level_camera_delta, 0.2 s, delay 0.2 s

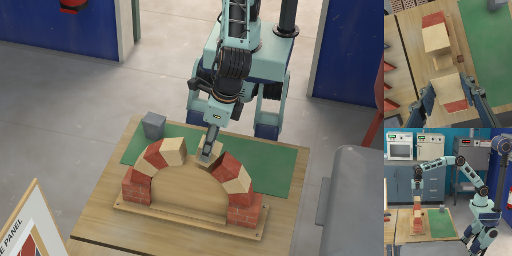R 58 1130 1162, -17 98 5, 27 0 96, 49. Base. Camera 1372, 1 68 74, 100 -1 0

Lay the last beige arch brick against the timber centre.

R505513499500499501491
